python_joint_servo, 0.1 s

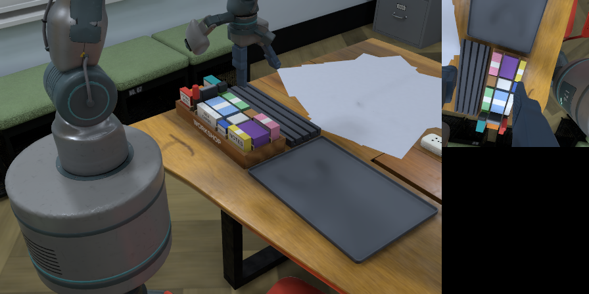R joints 25 10 126 1 44 -94, 394 -166 991, 0 1 -100, -93 36 0, 90. Torso joints 162. Base. Camera -513 -756 1556, 66 48 -58, 57 -82 -3
arm.servo_j([0.435, 0.171, 2.200, 0.015, 0.769, -1.646])
arm.gripper.move(0.090)
torso.move(0.162)
base.move(0.000, 0.000, 0.000)

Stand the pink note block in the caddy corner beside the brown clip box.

finish()
